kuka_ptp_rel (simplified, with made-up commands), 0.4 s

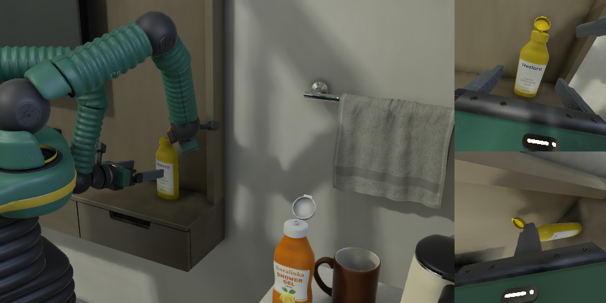R joints 9 63 21 96 115 36 -98, 637 54 957, 52 73 -44, 3 -53 -84, 0. L joints -26 84 2 112 -142 92 8, 544 125 858, 96 21 -21, 21 -98 0, 110. Torso joints 723. Base. Camera -347 -1232 1540, 62 69 -36, 74 -67 0

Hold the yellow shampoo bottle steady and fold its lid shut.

R: PTP_REL {A1 -1.80, A2 2.70, A3 0.19, A4 -4.48, A5 -0.65, A6 -1.41, A7 1.52}
R: GRIP(0.4)
L: PTP_REL {A1 1.00, A2 4.91, A3 -2.04, A4 -10.13, A5 -1.62, A6 -5.22, A7 -1.78}
